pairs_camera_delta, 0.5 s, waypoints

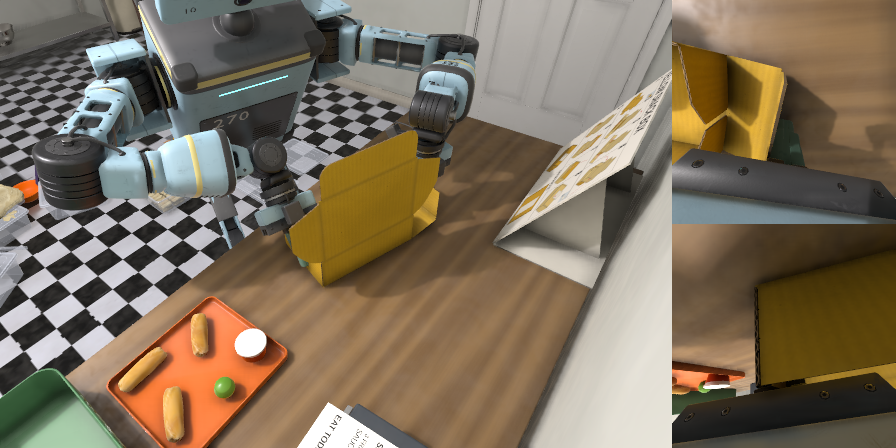R -57 67 827, 38 92 13, 83 -40 39, 6. L 187 -64 951, 3 72 69, 83 -40 39, 0. Base. Camera 642, -4 -73 -69

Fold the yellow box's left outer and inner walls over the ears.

R: position x=+1 y=+2 z=+2 rotation rx=-0.4 ry=+0.2 rz=-0.2 grip=-1 | L: position x=-28 y=-13 z=-37 rotation rx=-9.1 ry=-9.0 rz=+9.9 grip=+1 | base forward=+0 left=+0 turn_left=+0.0
